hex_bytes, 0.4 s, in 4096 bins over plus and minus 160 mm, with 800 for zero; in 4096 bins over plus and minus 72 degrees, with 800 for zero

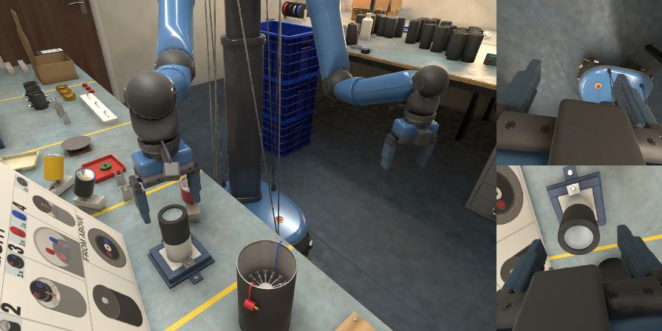R -154 402 463, 0 100 -1, 82 1 58, 94. L 421 467 708, 0 100 0, -99 0 -13, 94. Base. Camera 560, 0 56 83, 100 1 0

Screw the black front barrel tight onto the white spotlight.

9F49186B388271C800014800800800800800800000800800800
